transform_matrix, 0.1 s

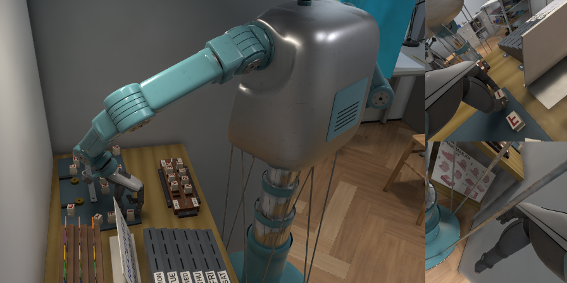R 161 -151 -5, -11 -10 -99, 76 63 -15, 96, tips 15 -12 123, 21 106 124, 4 106 125. L 199 471 38, -16 12 -98, 58 81 0, 9, tips 15 -29 124, 15 -63 126, 7 -44 74. Base. Camera -578 987 869, 57 -63 -53, -71 -70 7
right matrix: -0.640 0.760 -0.112 0.161 0.768 0.633 -0.098 -0.151 -0.003 -0.149 -0.989 -0.005; gripper: 0.096; thumb: 0.015 -0.012 0.123; index: 0.021 0.106 0.124; middle: 0.004 0.106 0.125
left matrix: -0.798 0.580 -0.164 0.199 0.568 0.815 0.119 0.471 0.203 0.001 -0.979 0.038; gripper: 0.009; thumb: 0.015 -0.029 0.124; index: 0.015 -0.063 0.126; middle: 0.007 -0.044 0.074
base: 0.000 0.000 0.000

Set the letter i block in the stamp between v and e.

left gripper: 0.005; thumb: 0.015 -0.030 0.124; index: 0.016 -0.060 0.125
